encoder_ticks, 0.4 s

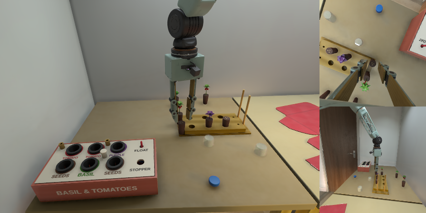R joints 56 54 88 0 37 19, 521 -724 106, 0 0 -100, 97 26 0, 45. Torso joints 221. Base. Camera 606 -109 487, 1 -88 -48, -100 1 -4
2684,2666,3054,2049,2471,2266,45,221,0,0,2048

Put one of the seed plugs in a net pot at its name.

2683,2673,3052,2045,2467,2269,45,221,0,0,2048
